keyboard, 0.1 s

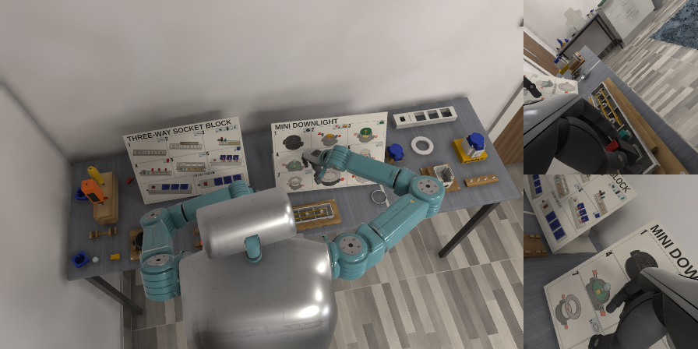R 122 1344 782, 0 100 0, -59 1 81, 22, tips 15 21 125, 15 73 126, 6 44 74. L -22 1432 639, -1 100 0, -98 -1 -18, 13, tips 15 -33 124, 21 -60 125, 4 -61 125. Base. Camera 1498, -4 87 49, 100 4 0

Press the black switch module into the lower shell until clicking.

L> f1 x13
